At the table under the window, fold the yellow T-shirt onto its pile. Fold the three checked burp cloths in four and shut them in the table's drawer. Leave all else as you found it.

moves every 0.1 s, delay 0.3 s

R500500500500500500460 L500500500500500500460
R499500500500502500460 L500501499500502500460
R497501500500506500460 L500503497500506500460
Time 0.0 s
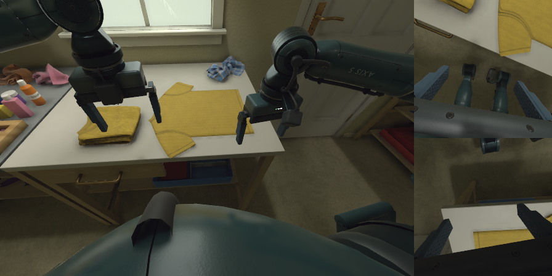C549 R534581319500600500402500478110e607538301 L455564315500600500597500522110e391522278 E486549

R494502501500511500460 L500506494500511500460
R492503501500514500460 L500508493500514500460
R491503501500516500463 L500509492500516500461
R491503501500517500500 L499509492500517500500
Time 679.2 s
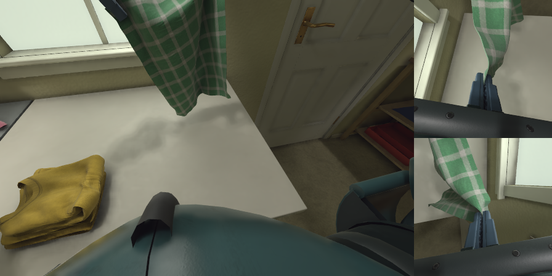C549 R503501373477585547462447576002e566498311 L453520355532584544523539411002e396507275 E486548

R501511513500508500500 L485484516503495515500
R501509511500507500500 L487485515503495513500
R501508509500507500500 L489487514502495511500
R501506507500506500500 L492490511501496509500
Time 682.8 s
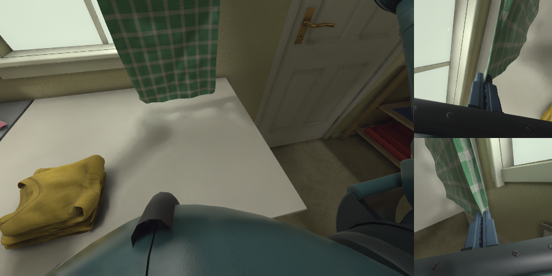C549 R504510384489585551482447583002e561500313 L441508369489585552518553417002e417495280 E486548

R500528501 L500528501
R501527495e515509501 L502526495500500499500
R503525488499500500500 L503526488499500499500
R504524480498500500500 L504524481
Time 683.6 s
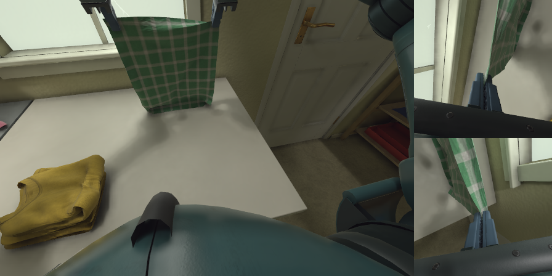C549 R504532382489585551482448584002e571509316 L441530367489585551518552417002e406503280 E486548

R506519474495500499500 L506518474495500499500
R506518473494500499500 L506518473495500499500
R505516472494500499500 L507517472495500499500
R506516472495500499500 L507516472495500499500
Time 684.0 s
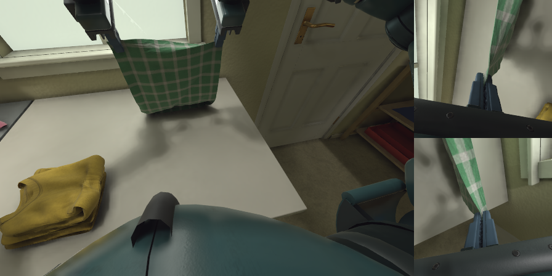C549 R507541371490587548482451585002e579513314 L444539356490587548519549415002e399504276 E486548

R506516471495500499500 L507516472495500499500e492501493
R506516471495500499500 L506515471495500499500e492501493
R506514471495500499500 L506514471495500499500e493501494
R507514470495500499500 L507514471495500499500e493501494
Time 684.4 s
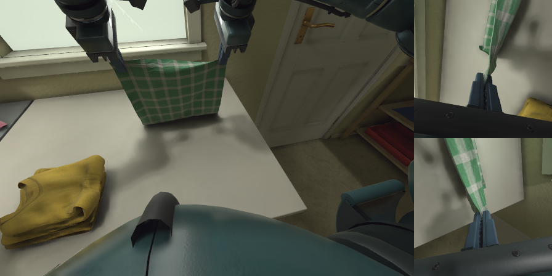C549 R509548359491590542481457588002e584515313 L447546345491590542520543412002e395506274 E486548

R507514470494500499500 L507514470495500499500
R506513470494500499500 L507513470494500499500
R506512471494500499500 L507512470494500498500
R507512470494500498500e507500496 L507512471494500498500
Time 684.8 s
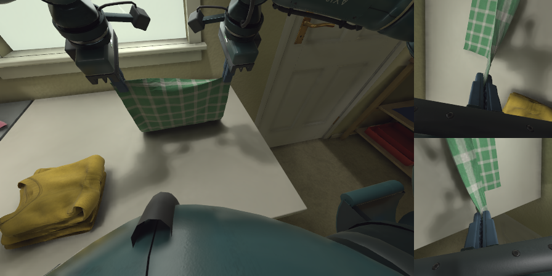C549 R512555347492593536480463591002e589517311 L449553332492593535520536409002e391506271 E486548

R507512470494500498500e506499496 L507512470493500498500
R506512470493500498500 L507512470493500499500
R506512470493500499500 L507512470493501499500
R507511469493500499500 L507512470493501498500
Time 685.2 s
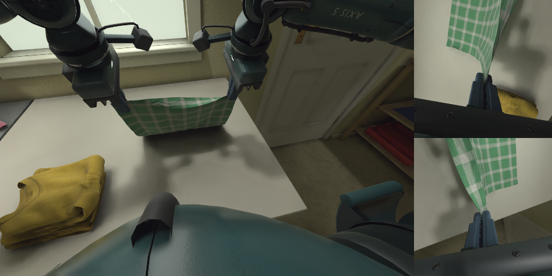C549 R514560334494596528480472594002e592518309 L452558319494596528521529407002e389508269 E486548

R507511469493500498500 L507511469493500498500e498500497
R507510469493500498500 L508510469493500498500
R507510469493500499500 L508509469493500499500
R507510468493500499500 L507510469493500499500
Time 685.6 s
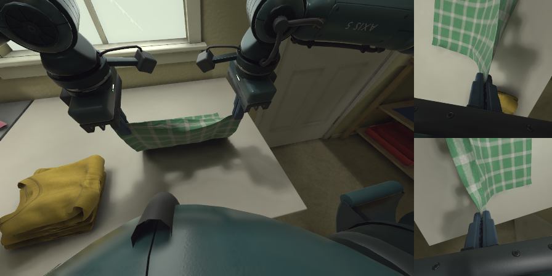C549 R517565321496598519479480596002e595519308 L455563307496598519521519404002e387509268 E486548

R506509469493500498500 L507509469493500499500
R506507472493500498500e502499499 L507508471494500498500
R505506475494500499500e502498498 L506506475495500498500
R504505481496500499500 L504505481496500499500
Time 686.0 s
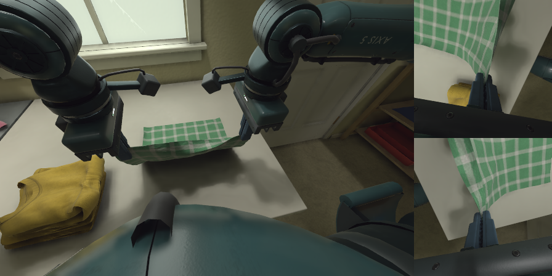C549 R520569308498600510479490597002e597521307 L458567294498600509521510403002e387509268 E486548

R503503487497500499500 L503503487497500499500
R501502494 L502502494498500500500
L501501498499500500500
R500500500 L500500500
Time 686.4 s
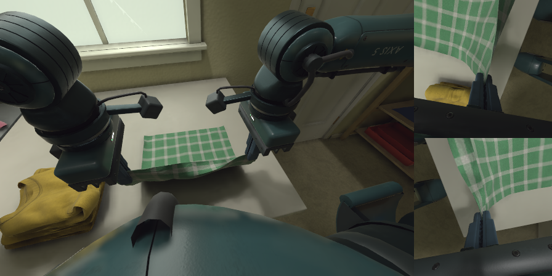C549 R522572298500600502479498598002e597521307 L460570283500600502522502402002e386510268 E486548

hold
hold
hold
hold
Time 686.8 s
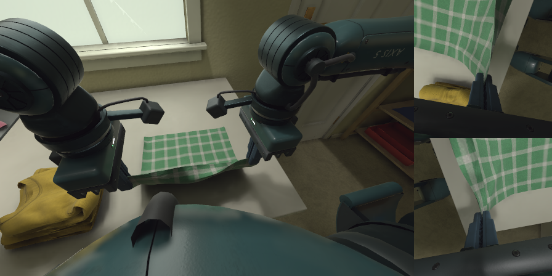C549 R522573296500600500479500598002e597521307 L461571281500600501522500402002e387510268 E486548

R499500504 L499500505499500500500
R498500508500501500500 L497500510497500499500
R497501512 L496501516496500499500
R497502515501501501500 L495501519496500499500e500503502
R497502517502501501500 L495500521496500499500
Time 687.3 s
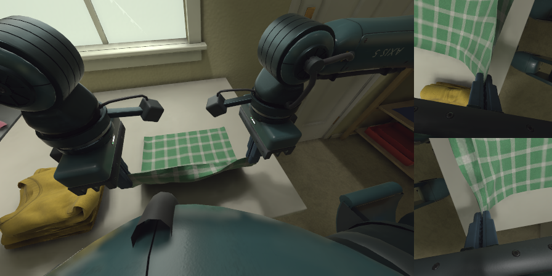C549 R522573297500600500479500598002e597521307 L460571283500600500522500402002e387511268 E486548

R497502517 L495500521496500499500
R496503517501501500500 L494501520496500500500
R496503516501501500500 L495500520496500499500
R496503516502501500500 L495500520495500499500
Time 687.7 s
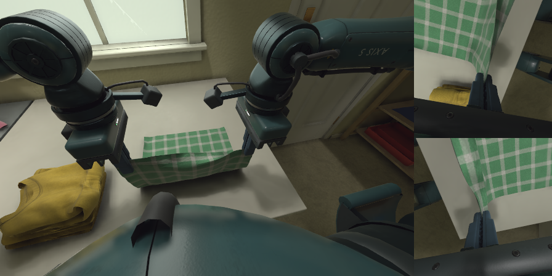C549 R521573303499600502481498598002e597522308 L458571291502600493522493403002e386513269 E486548

R497503516 L495500519495500499500
R497505516502501501500 L495502519495501499500
R497506516502501501500 L496504519495501499500
R496507516503501500500 L495506519494500499500
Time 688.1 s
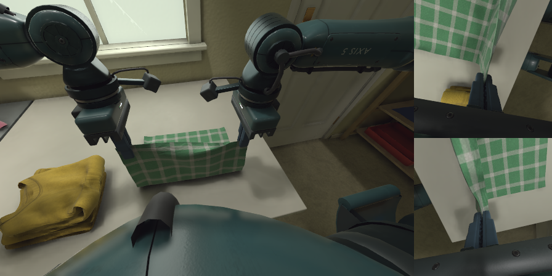C549 R519575310499600504482496598002e596523309 L456571299503599486521486403002e387516272 E486548

R496508515503500500500 L495508518494500499500
R496509515503500501500 L496510518494500499500e508506509
R497509516503501501500 L496511518494500498500
R497510515e497501502 L496512518494500498500
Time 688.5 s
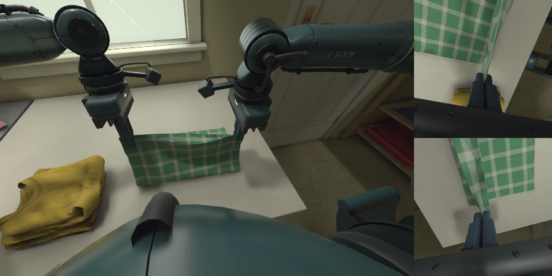C549 R518577317499600507483493598002e594525310 L454573307505597478520478405002e390519275 E486548

R497511515502500500500 L496513517494500499500
R497510515503500500500 L496513517495500499500
R497511514503501501500 L496513517495500499500
R496511515503501501500 L495512516495500499500
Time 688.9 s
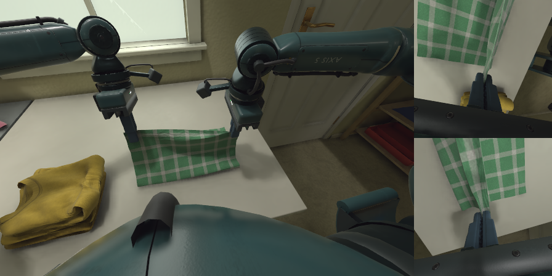C549 R517581324498599510484490598002e593526311 L453577315507595469520469407002e394522280 E486548

R497511515 L496512516495500499500
R497511515502500500500 L496513517496500499500
R497511515502500500500 L496514518496500499500
R496511516503500501500 L496514517496500500500
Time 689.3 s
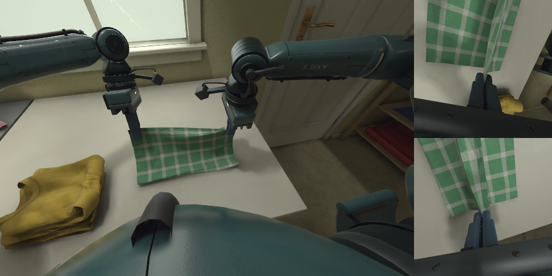C549 R515586330497599514485485598002e592528312 L451582322508592462519461410002e398527284 E486548

R496512515 L497515516496500500500
R497513514502500500500 L497516514496500499500
R497513513502500500500 L497516513497500499500e517509508
R498515510 L497517510497500499500
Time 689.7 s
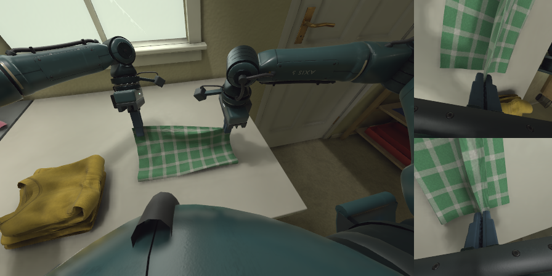C549 R514591337497598517485482597002e590530314 L449588329509589456519455413002e405532289 E486548

R499515508 L498517508497500499500
R499516506498500500500 L499518506496500500500
R499516504497500499500 L499516504497500500500
R500513502497500500500 L500513502
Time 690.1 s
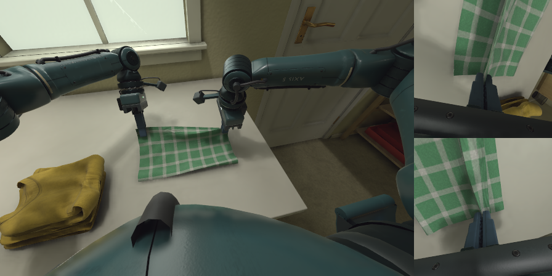C549 R513596342497598519484481597002e588533315 L448595334511587452518450415002e412536292 E486548

R500509500497500500500 L499509501499500499500
R500504500
hold
hold
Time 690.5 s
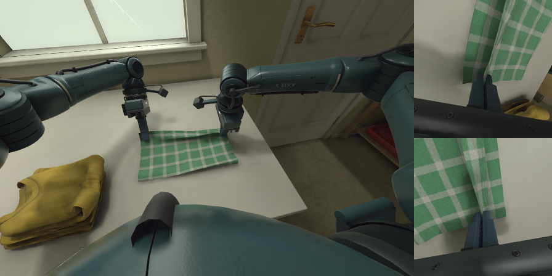C549 R512602343497599515484485598002e586536316 L448601336511585449518447417002e418542294 E486548

hold
R501504499497500499500
R501504499494500498500e493499503
R501504499492500498500e493498503
R501504499492500498500
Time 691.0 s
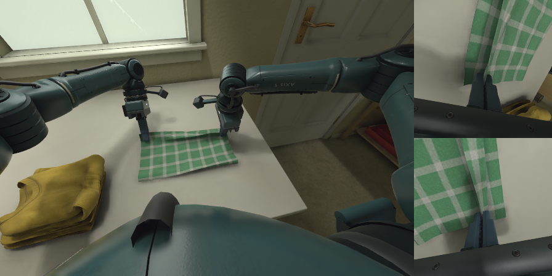C549 R512602343497599514484485598002e586536316 L448602336511585448517447417002e419543294 E486548

R502504499492500498500 L501501500
R502504499492500498500
hold
hold
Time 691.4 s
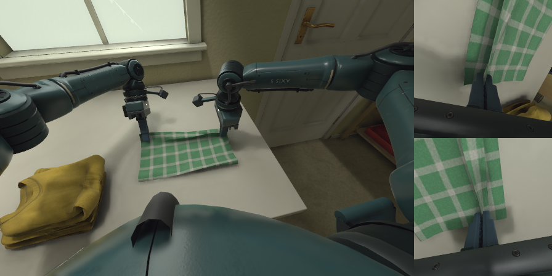C549 R512603343499600505484494599002e584536317 L448602336511585448517447417002e419543294 E486548

hold
hold
R500500500500500500500
hold
hold
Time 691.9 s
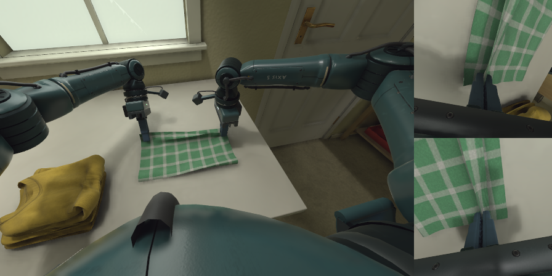C549 R512603343500600499484501599002e582536318 L448602336511585448517447417002e419543294 E486548

hold
R500501500
R500500500500500500500
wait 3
R500500500500500500510
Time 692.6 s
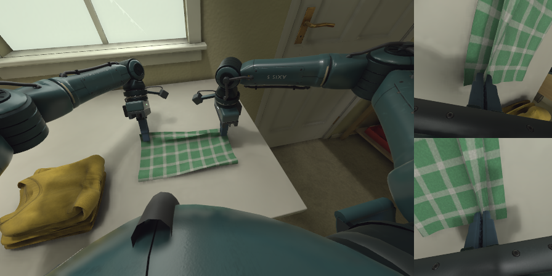C549 R512602343500600499484501599002e582536318 L448602336511585448517447417002e419543294 E486548

R500500500500500500507
hold
hold
hold
hold
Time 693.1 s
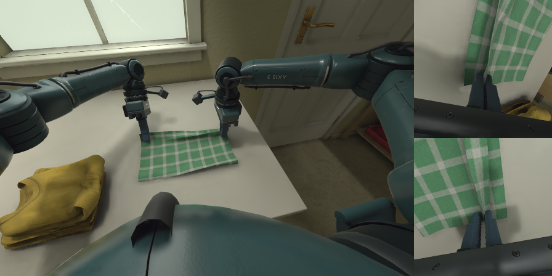C549 R512602343500600499484501599009e582536318 L448602336511585448517447417002e419543294 E486548

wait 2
R500501500499500500500
R500502500498500499500
R500503500
R500503499
hold
R500502500
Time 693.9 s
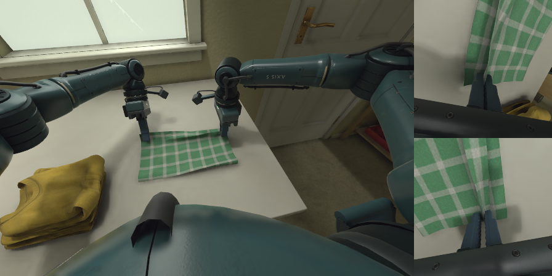C549 R512603343501600498484502599009e582536318 L448602336511585448517447417002e419543294 E486548

R500503500500500500497
R500503500
R500503499500500500504
R500502500
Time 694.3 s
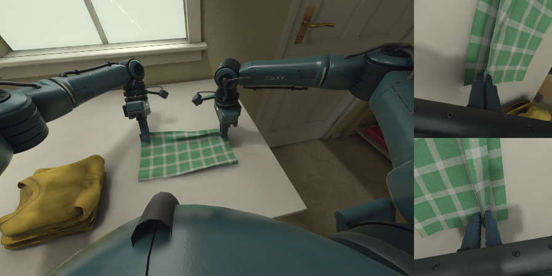C549 R512604343501600498484503599009e582537318 L448602336511585448517447417002e419543294 E486548

hold
R500500500500500500497
hold
hold
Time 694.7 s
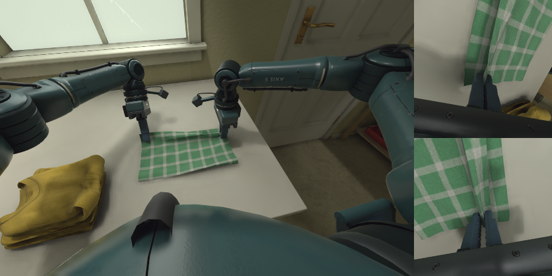C549 R512604343501600498484503599009e582537318 L448602336511585448517447417002e419543294 E486548

R501500500500500500506
hold
hold
hold
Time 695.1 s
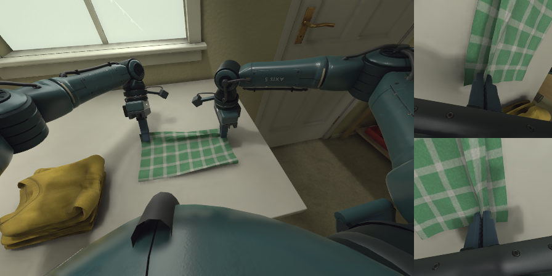C549 R512604343501600498484503599004e582537318 L448602336511585448517447417002e419543294 E486548

hold
R500500501500500500538
R499501505
R498502510
R498503512
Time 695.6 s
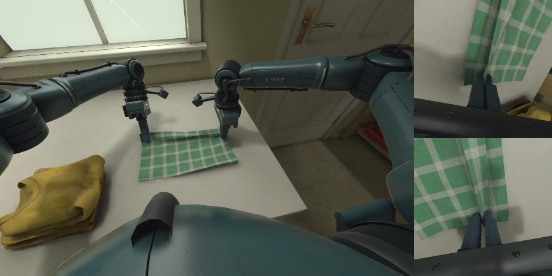C549 R512604343501600498484503599013e582537318 L448602336511585448517447417002e419543294 E486548

R498503510
R499503505
hold
hold
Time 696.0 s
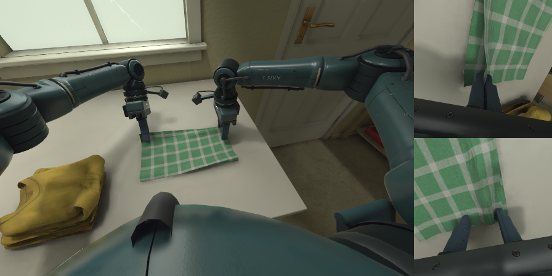C549 R512605347501600498484503599046e580538319 L448602336511585448517447417002e419543294 E486548

R500503500500500500500
R500503501502500501500
R500502501503500501500
hold
hold
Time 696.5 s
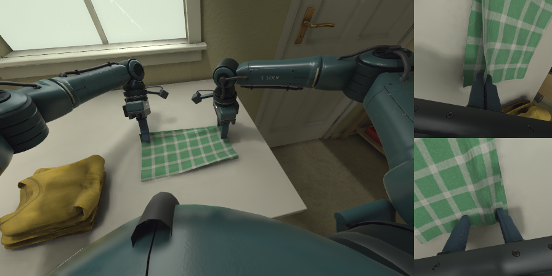C549 R511605348500600499484501599046e580538319 L448602336511585448517447417002e419543294 E486548

hold
R501502499500500500526
R501502497
R501502496
R501502496
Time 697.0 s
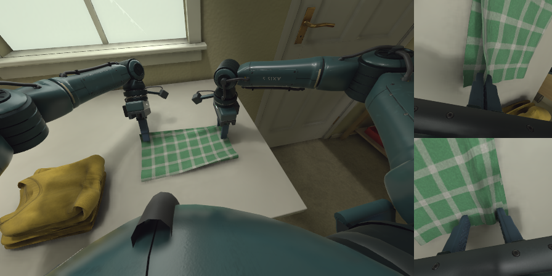C549 R511605348500600501484499599049e581538319 L448602336511585448517447417002e419543294 E486548

hold
hold
hold
hold
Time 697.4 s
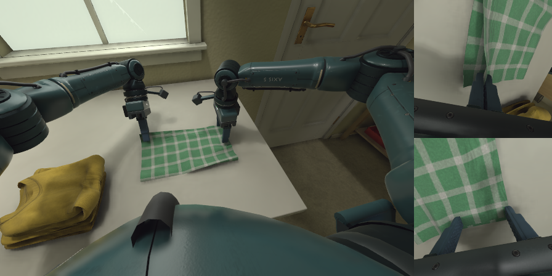C549 R512605347500600501484499599072e581538318 L448602336511585448517447417002e419543294 E486548

L500500500500500500514
hold
hold
hold
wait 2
